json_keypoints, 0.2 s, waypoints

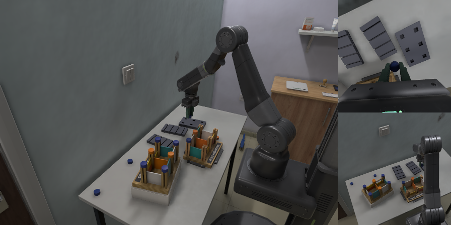R 530 -224 121, 0 0 -100, -27 -96 0, 25. Base. Camera 121 838 747, 41 -78 -47, -89 -46 1
{"arm": {"points": [529.4, -223.7, 240.8, 535.9, -202.2, 120.7, 523.7, -245.8, 120.8]}, "base": [0.0, 0.0, 0.000]}

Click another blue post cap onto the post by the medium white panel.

{"arm": {"points": [490.5, -199.3, 259.1, 493.3, -189.1, 139.1, 487.6, -209.5, 139.1]}}
